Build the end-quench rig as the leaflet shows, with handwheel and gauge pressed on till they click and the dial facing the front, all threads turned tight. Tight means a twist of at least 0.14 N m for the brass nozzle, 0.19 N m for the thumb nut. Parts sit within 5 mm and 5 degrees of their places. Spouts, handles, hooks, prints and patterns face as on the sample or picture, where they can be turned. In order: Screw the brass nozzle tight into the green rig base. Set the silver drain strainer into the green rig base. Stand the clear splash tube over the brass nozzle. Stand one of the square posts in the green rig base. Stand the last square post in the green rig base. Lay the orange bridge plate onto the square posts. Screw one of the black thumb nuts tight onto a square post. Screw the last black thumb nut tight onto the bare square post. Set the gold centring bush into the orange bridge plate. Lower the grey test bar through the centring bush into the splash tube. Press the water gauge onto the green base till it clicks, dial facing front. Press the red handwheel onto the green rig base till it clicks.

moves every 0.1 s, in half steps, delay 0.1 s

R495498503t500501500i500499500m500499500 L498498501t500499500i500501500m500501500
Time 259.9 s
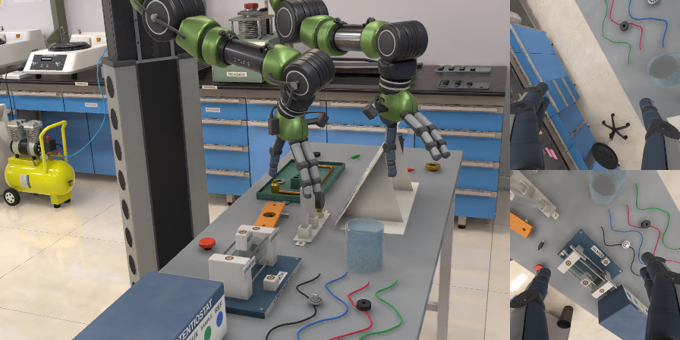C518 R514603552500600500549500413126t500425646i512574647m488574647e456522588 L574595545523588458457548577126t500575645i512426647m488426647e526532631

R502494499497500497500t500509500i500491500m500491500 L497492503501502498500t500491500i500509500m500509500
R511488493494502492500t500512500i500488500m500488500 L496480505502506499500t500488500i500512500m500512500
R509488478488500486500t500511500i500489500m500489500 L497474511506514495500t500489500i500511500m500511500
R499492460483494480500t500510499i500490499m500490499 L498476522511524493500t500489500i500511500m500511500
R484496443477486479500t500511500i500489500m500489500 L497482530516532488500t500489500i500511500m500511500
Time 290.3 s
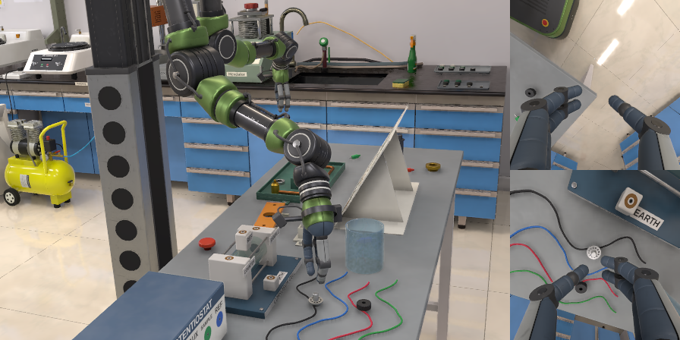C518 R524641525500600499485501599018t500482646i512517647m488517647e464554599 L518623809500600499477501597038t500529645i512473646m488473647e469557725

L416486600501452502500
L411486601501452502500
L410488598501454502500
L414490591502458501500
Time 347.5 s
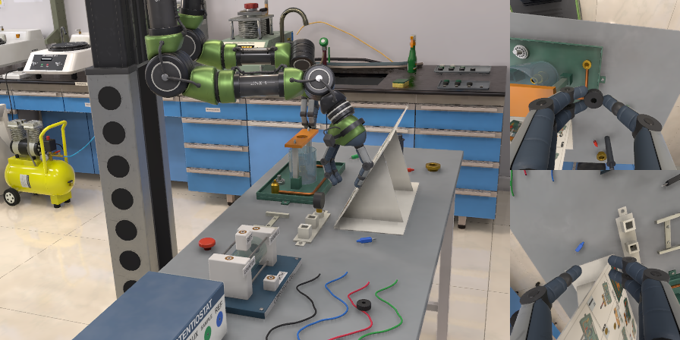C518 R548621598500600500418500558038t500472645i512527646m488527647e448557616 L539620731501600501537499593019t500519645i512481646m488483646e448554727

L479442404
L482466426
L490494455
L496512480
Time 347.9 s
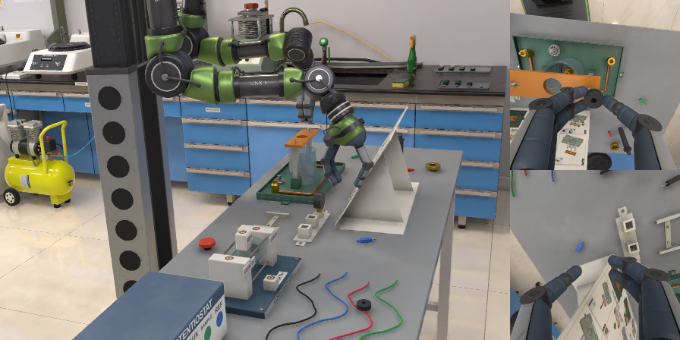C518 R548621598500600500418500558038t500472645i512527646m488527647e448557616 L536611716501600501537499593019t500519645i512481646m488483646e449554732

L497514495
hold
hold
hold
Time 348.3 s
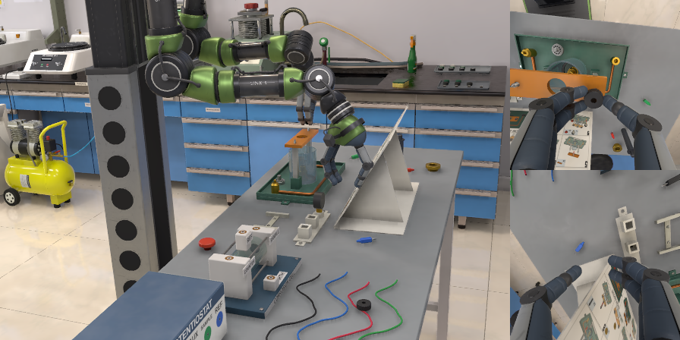C518 R548621598500600500418500558038t500472645i512527646m488527647e448557616 L536613715501600500537500593019t500519645i512481646m488483646e449554732

hold
L499506502499500502500
L501514504
L501518504
L499516502
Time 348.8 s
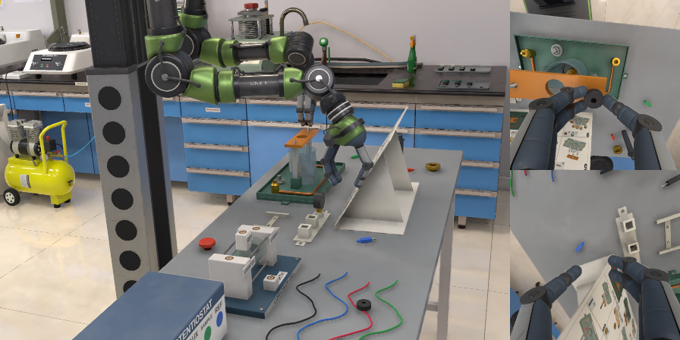C518 R548621598500600500418500558038t500472645i512527646m488527647e448557616 L536614715500600500537500593019t500519645i512481646m488483646e450555732

L498514499
L498514499502504501500
L500510500500528500500
L500506500500556500500
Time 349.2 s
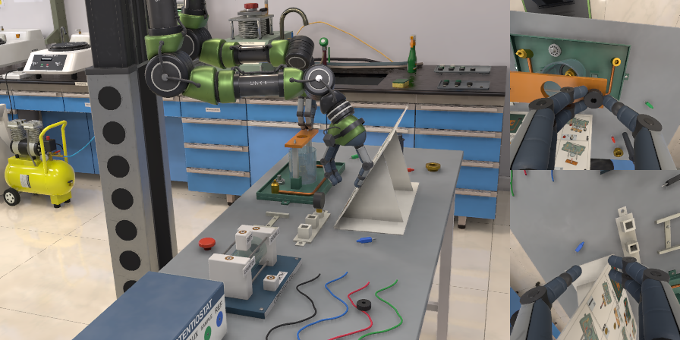C518 R548621598500600500418500558038t500472645i512527646m488527647e448557616 L536617715499600500538500592019t500519645i512481646m488483646e450555732

L498500501500578500500t500497499
L498500501500582500500t500496499
L498500501501560498500
hold
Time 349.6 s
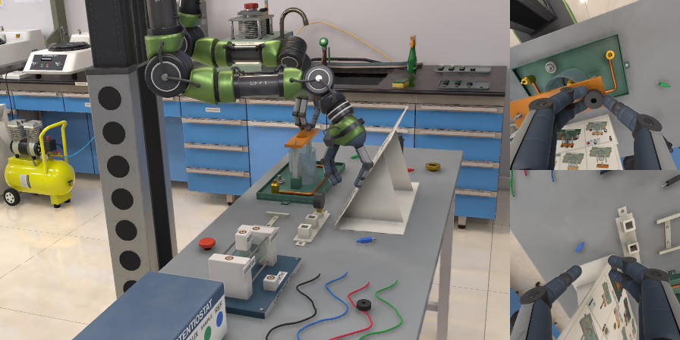C518 R548621598500600500418500558038t500472645i512527646m488527647e448557616 L536617715499600500573501569019t500519645i512481646m488483646e445553733

hold
Lt500497499i500503499
Lm500502499
hold
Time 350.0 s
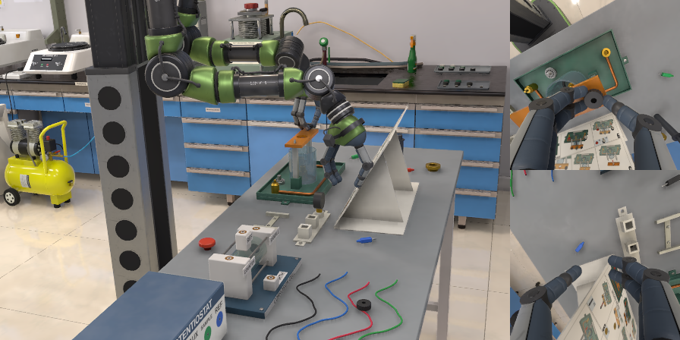C518 R548621598500600500418500558038t500472645i512527646m488527647e448557616 L536617715500600501578500562020t500519645i512481646m488483646e442553734

Lt500499500i500501500m500501500
L498498499498502499500t500499500i500500501m500501500
L493498496498494501500t500501500i500498500m500499500
L485500487498480499500t500503500i500497500m500497500
L485500473500466500500t500504500i500496500m500496500
L497500460500458500500t500508500i500493500m500492500
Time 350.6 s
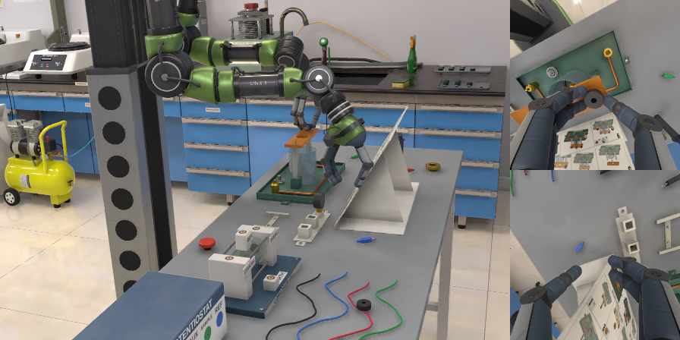C518 R548621598500600500418500558038t500472645i512527646m488527647e448557616 L535617714500600499576501565023t500520646i512480647m488481646e442553734

L502500451500456500500t500506499
L499500448500454500500t500503499
L486500456500454500500
L473500471499454502500t500497499
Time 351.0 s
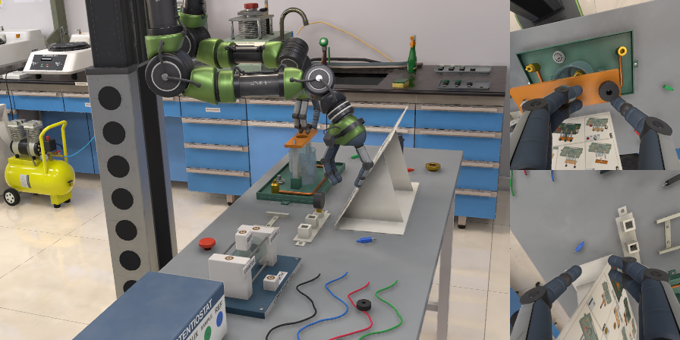C518 R548621598500600500418500558038t500472645i512527646m488527647e448557616 L535617707500600500557500582041t500532646i512474647m488474646e450554734

L464500494499456502500t500495499m500499500
L462500514499456502500
L470500531499454502500t500498500
L490500541499454502500t500502501
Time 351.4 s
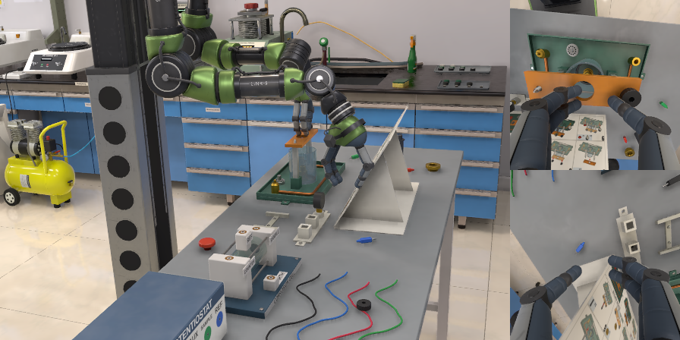C518 R548622598500600500418500558038t500472645i512527646m488527647e448557616 L532617704500600500535500594035t500526644i512473647m488473646e452555734

L515502540499454502500
L538502534500456500500t500506502
L551500517500464500500
L554498500501478498500
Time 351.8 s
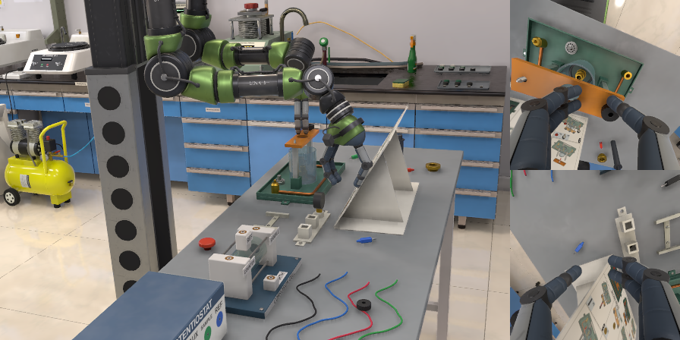C518 R548621598500600500418500558038t500472645i512527646m488527647e448557616 L531618710499600499509501600036t500526645i512473647m488473646e454555731

L548500479
L528500462500498500500t500497500
L503500455t500495499
L475498457t500493499
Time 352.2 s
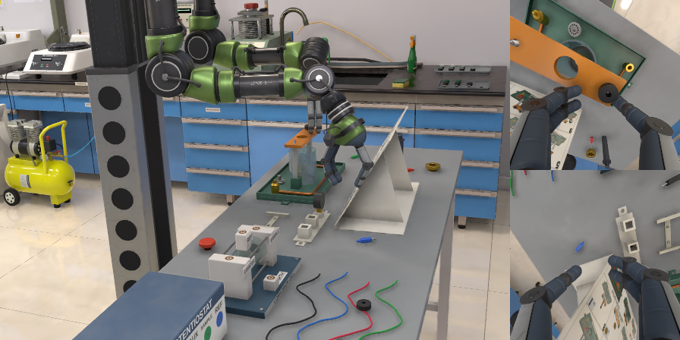C518 R548621598500600500418500558038t500472645i512527646m488527647e448557616 L540618709500600500499500600044t500534646i512473647m488473646e462556727

L456498472t500491499
L445500496t500493499
L448500520
L468500538t500501500
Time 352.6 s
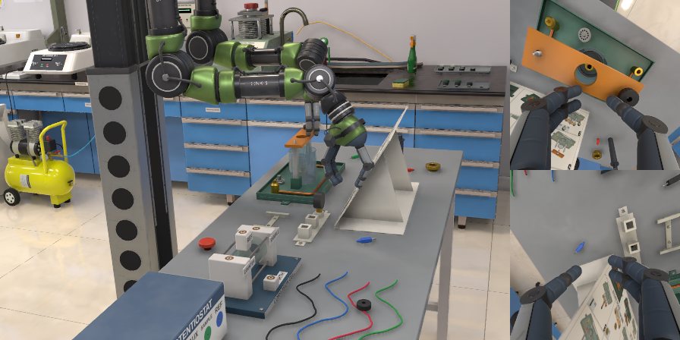C518 R548621598500600500418500558038t500472645i512527646m488527647e448557616 L536618703500600500499500600034t500524645i512473647m488473646e461556729

L495500544t500503501
L521502542t500506501
L540502527t500508501
L551500505t500508501
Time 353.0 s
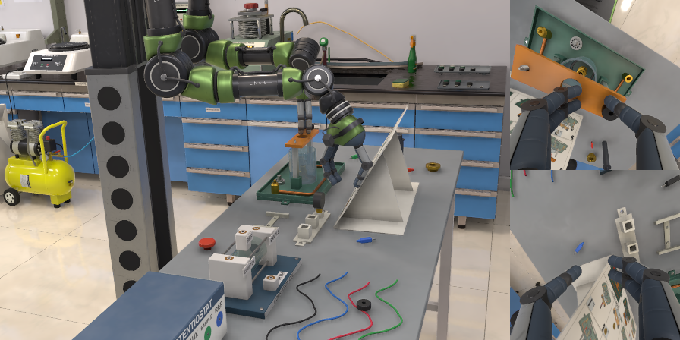C518 R548621598500600500418500558038t500472645i512527646m488527647e448557616 L532618709499600499499501600032t500522645i512473647m488473646e456556730

L552500501t500504501
L538500520t500499500
L511500541t500497500
L481498551t500497500
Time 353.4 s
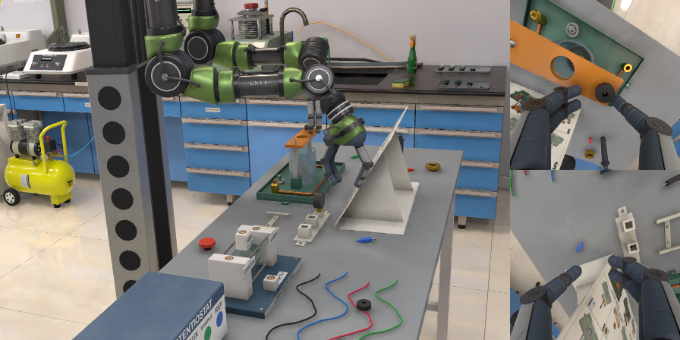C518 R548621598500600500418500558038t500472645i512527646m488527647e448557616 L540618711499600499499501600042t500532646i512473647m488473646e461556727

L451498544
L428498531
L435500508
L463500478
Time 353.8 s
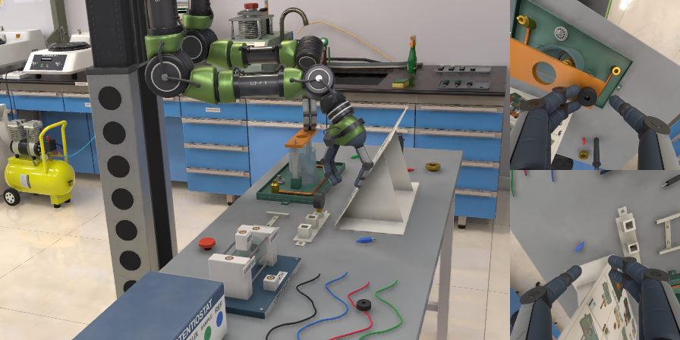C518 R548621598500600500418500558038t500472645i512527646m488527647e448557616 L535618719500600499499501600041t500529646i512471647m488471647e453555729

L497500460m500507499
L525500451
L543498454m500501500
L556498460
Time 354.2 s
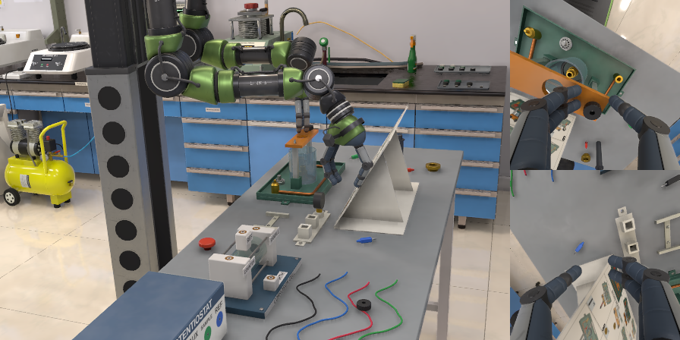C518 R548621598500600500418500558038t500472645i512527646m488527647e448557616 L531618714500600500499500600039t500529646i512472647m488473646e453555731

L551498484
L537498522t500496499
L517500541t500492498
L504500537t500496499
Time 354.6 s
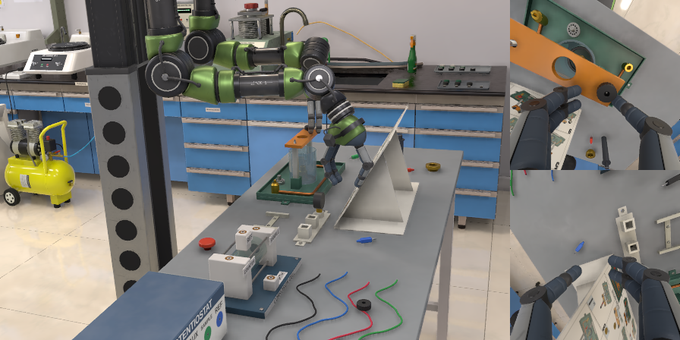C518 R548621598500600500418500558038t500472645i512527646m488527647e448557616 L540618711500600500499500600041t500531646i512472647m488473646e461556727

Lt500499500
L496498505
hold
hold
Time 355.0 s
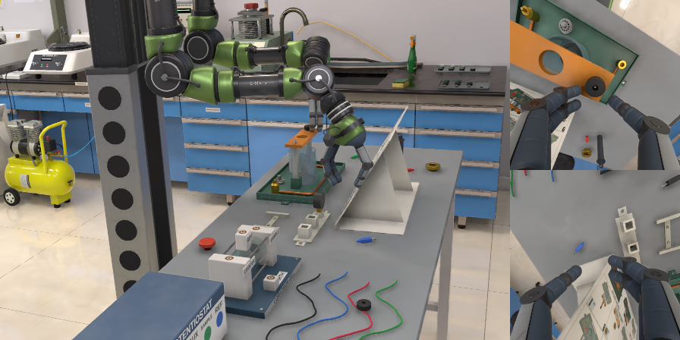C518 R548621598500600500418500558038t500472645i512527646m488527647e448557616 L541618715500600499499501600038t500528645i512472647m488473646e460556727

L483498514
L465498527502500499500
L441498530
L430498519
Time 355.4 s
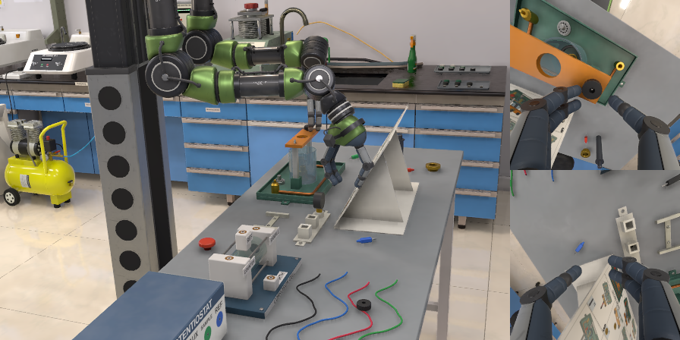C518 R548621598500600500418500558038t500472645i512527646m488527647e448557616 L539618717500600500499500600038t500528646i512472647m488473646e457556728

L448500493
L476500468m500505499
L514500454m500506499
L535500454m500502500
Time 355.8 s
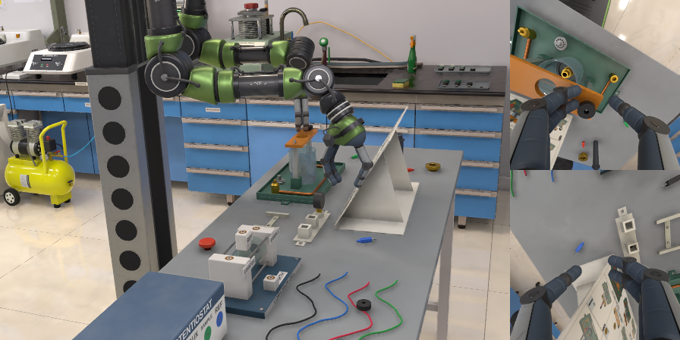C518 R548621598500600500418500558038t500472645i512527646m488527647e448557616 L530618717501600501499499600039t500528646i512472647m488471647e450555731

L552500459
L555498469
L545498503
L525498537498500499500
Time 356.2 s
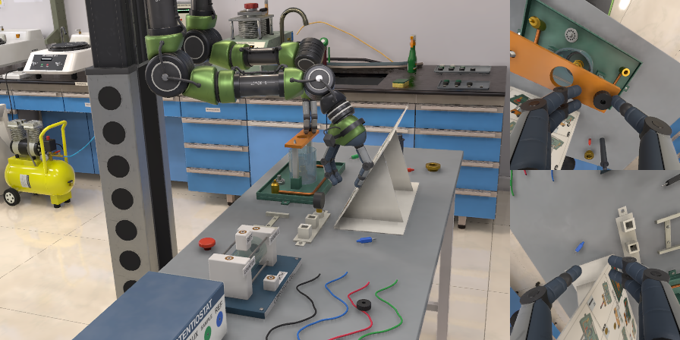C518 R548621598500600500418500558038t500472645i512527646m488527647e448557616 L537618710500600501499499600043t500533646i512472647m488473647e459556728

L494498555t500494499
L466498552t500498500
L439500538
L429500521t500501500
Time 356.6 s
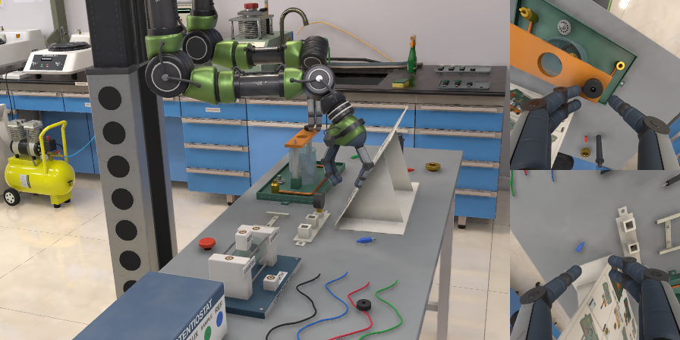C518 R548621598500600500418500558038t500472645i512527646m488527647e448557616 L539618717500600500499500600038t500528646i512472647m488473647e458556728

L448500493
L476500468
L511500455m500507499
L533500453
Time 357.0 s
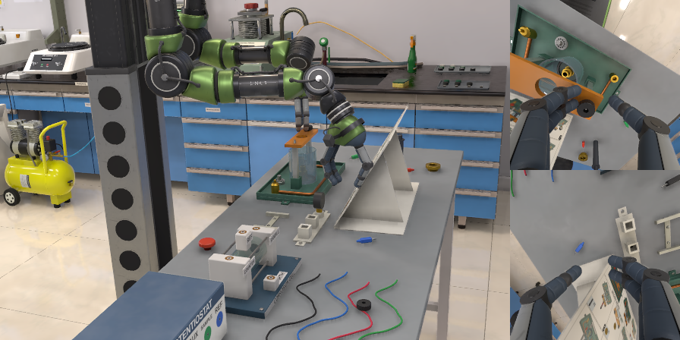C518 R548621598500600500418500558038t500472645i512527646m488527647e448557616 L530618717500600500499500600040t500528646i512472647m488470647e450555731

L550500459m500501500
L555500469
L545498503
L530498532t500497499m500501500
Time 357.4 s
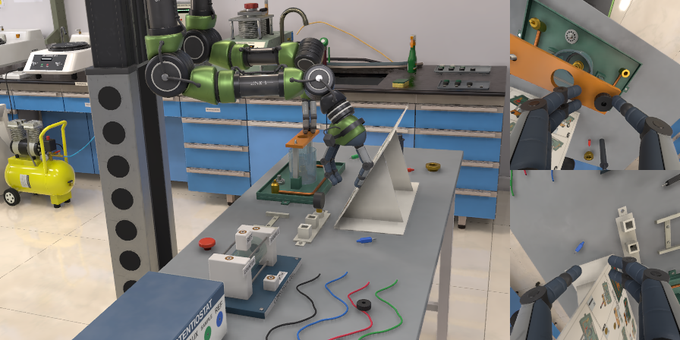C518 R548621598500600500418500558038t500472645i512527646m488527647e448557616 L536618710499600501498499600044t500535646i512472647m488473647e459556729

L497500539500496500500t500489497i500506498m500506498
L467500526500492500500t500484495i500514496m500514496
L464502508501492498500t500476492i500520494m500520494
Lt500499502i500502502m500502502
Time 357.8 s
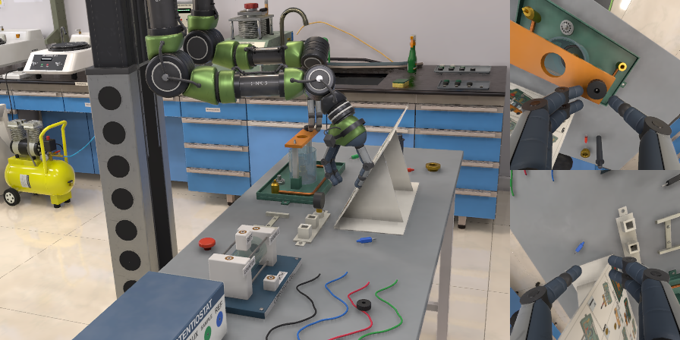C518 R549622598500600500418500558038t500472645i512527646m488527647e448557616 L539618715500600500497500600030t500525644i512477645m488478645e459556728

L489502501500498500500t500507503i500494502m500499503
Lt500508503m500498503
Lm500503501
Lm500501500
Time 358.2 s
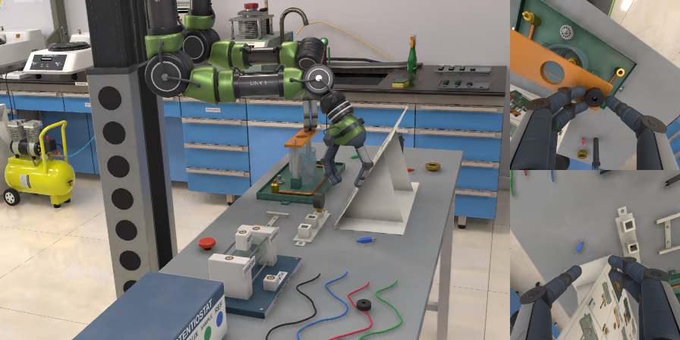C518 R548621598500600500418500558038t500472645i512527646m488527647e448557616 L536618715500600500495500600027t500524645i512477646m488484646e457556729

Lt500488497i500510498m500507497
Lt500477491i500519494m500515493
Lt500470486i500524491m500521490
Lt500478490i500516494m500519491
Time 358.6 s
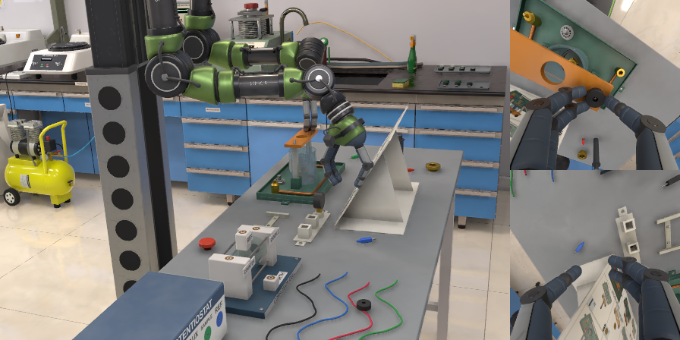C518 R548621598500600500418500558038t500472645i512527646m488527647e448557616 L536618715500600500495500600018t500520644i512482645m488486646e457556729

Lt500484494i500513496m500516494
hold
L494496498
hold
hold
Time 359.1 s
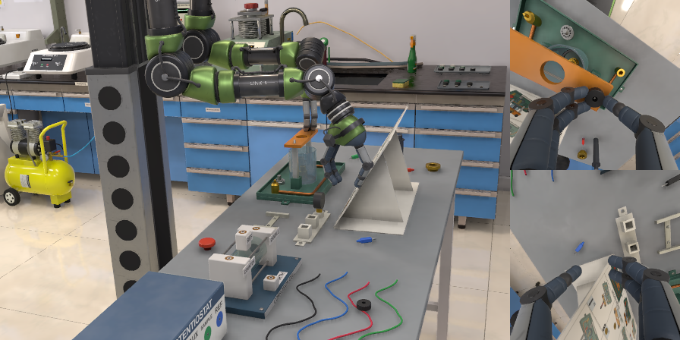C518 R548621598500600500418500558038t500472645i512527646m488527647e448557616 L536618715500600500494500600017t500519643i512483645m488487646e457556729

Lt500480492i500514495m500517493
Lt500478490i500517493m500519491
Lt500475488i500519492m500522489
hold
L496498501500522500500m500521490
L496498501500562500500
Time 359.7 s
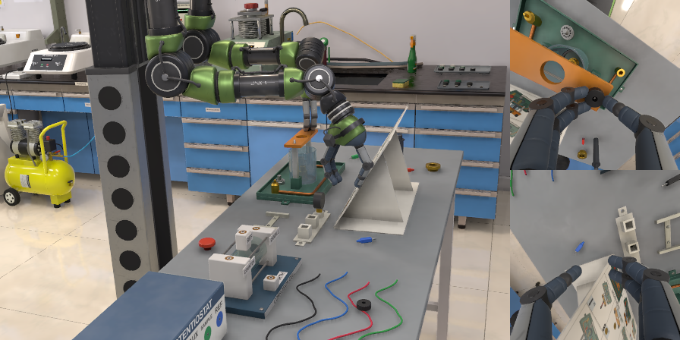C518 R548621598500600500418500558038t500472645i512527646m488527647e448557616 L536618715500600500494500600016t500519643i512483645m488488645e456556729

L496498501500598500500
L496498501502620501500
L496498501502626501500i500521491m500520490
L496498501502630499500
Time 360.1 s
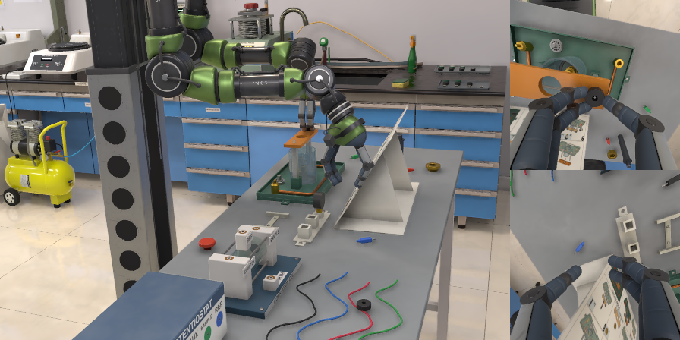C518 R548621598500600500418500558038t500472645i512527646m488527647e448557616 L536618714500600499538501592015t500518643i512482645m488490645e450555732

L495496503501614498500
L497496503501588498500i500523490m500517491
L498500501500482500500
Lt500476489i500525490m500511495
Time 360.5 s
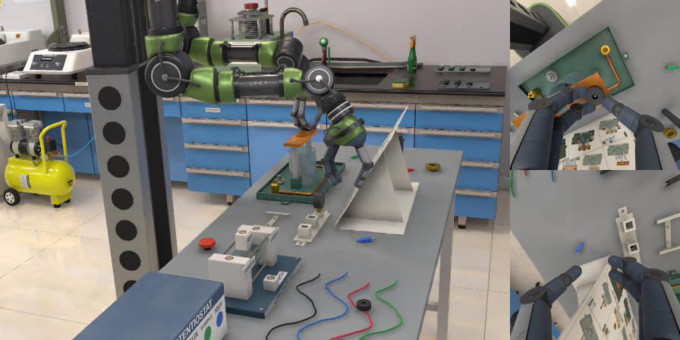C518 R548621598500600500418500558038t500472645i512527646m488527647e448557616 L536618714499600500587501550012t500517643i512482645m488495643e440552734

hold
hold
Li500526489m500510495
R496496499 Lt500484493i500519492m500504497
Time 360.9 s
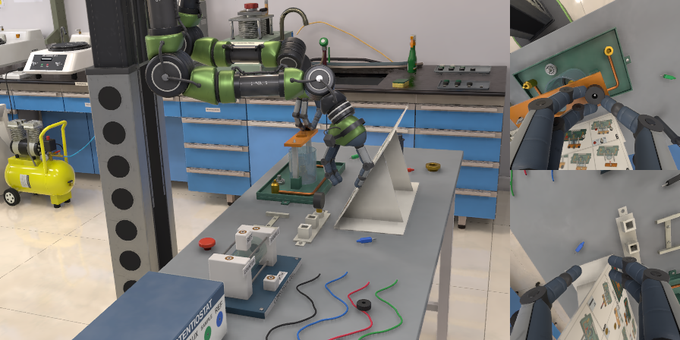C518 R548621598500600500418500558038t500472645i512527646m488527647e448557616 L537618714499600499575501566009t500516643i512481646m488498642e444553734

R497486491500502500500 L493498502t500495498i500506498m500499500
R495478474500504500500 Lt500501500i500499500m500497501
R496478438500510500500 Lt500502500i500498500m500496501
R495484405500516500500 L493498502t500503500i500497500m500495501
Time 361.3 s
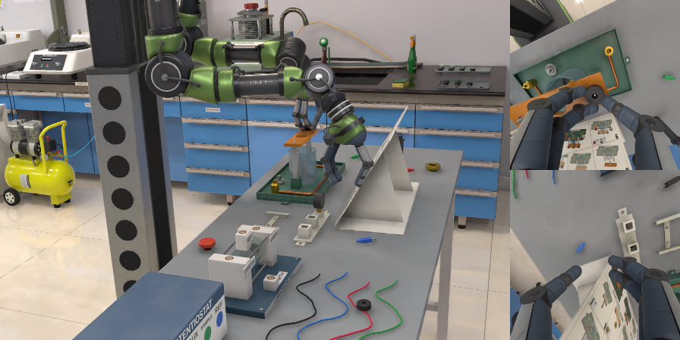C518 R548620596500600500419500558038t500472645i512527646m488527647e448557616 L537618714499600500575501566011t500518643i512480646m488499642e444553734

R494490381500522500500 Lt500504500i500496500m500492501
R493494371500526500500 L495494503t500510501i500493500m500476503
R492496366498528499500 L494478505t500510502i500496500m500470504
R490500366498528499500 L498460514t500506502m500468504
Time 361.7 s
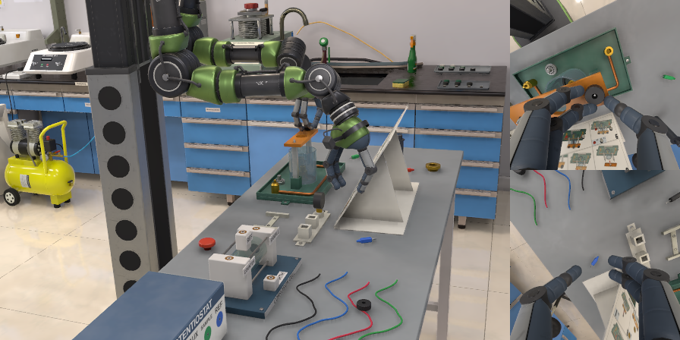C518 R548618579500600501426499567038t500472645i512527646m488527647e452557615 L537618714499600500575501566021t500523643i512476646m488495642e444553734

R492500366498528499500 L514444538500498500500t500511501i500491500m500471501
R492500366498528499500 L535442565t500508501i500490501m500488501
R494502365498528499500 L552452591500496500500t500507500i500492500m500498500
R494502365498528499500 L560464606501496498500i500496500m500503501
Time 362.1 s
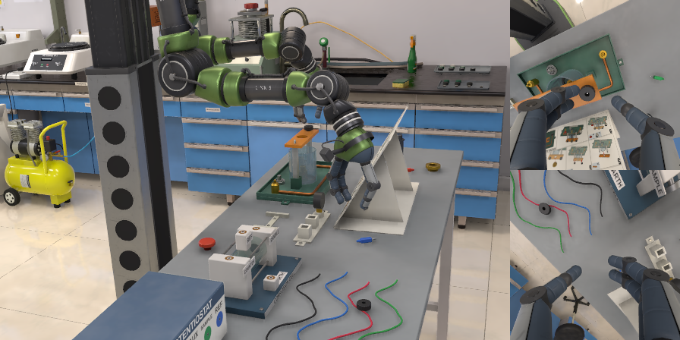C518 R546618556500600501438499578038t500472645i512527646m488527647e459556610 L539610719499600499574501567053t500535645i512468646m488460646e443553731

R494502367498528499500 L564476613502494499500
R492502372498526499500 L563484617m500502500
R493504385498522499500 L561488616502496499500m500501500
R493506404498518499500 L558492613502496499500
